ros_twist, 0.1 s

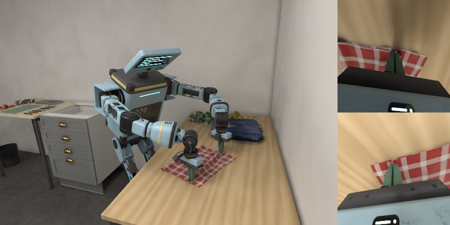R 636 -153 837, 1 0 -100, -100 0 -1, 2. L 585 182 844, 0 1 -100, 100 0 0, 2. Base. Camera 1231 -832 1448, -70 65 -29, 69 72 -5

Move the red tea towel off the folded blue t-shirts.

right_twist: {linear: {x: 0.054, y: -0.004, z: -0.002}, angular: {x: 0.01, y: -0.01, z: 0.09}}
right_gripper: {position: 0.042}
left_twist: {linear: {x: 0.031, y: -0.003, z: 0.012}, angular: {x: 0.00, y: 0.00, z: 0.00}}
left_gripper: {position: 0.040}
cmd_vel: {linear: {x: 0.000, y: 0.000}, angular: {z: 0.00}}
